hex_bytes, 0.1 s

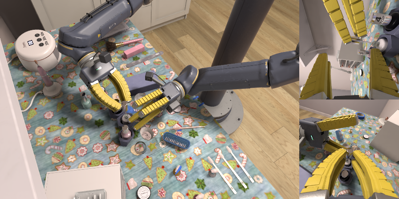R -72 547 350, 61 50 -61, -69 -4 -72, 15. L -37 545 303, -78 -1 -63, -17 97 19, 107. Camera 646, 1 83 56, 100 -2 0

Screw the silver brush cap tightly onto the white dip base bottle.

8008008007F98017F3EA57FB81A7F7800800800020
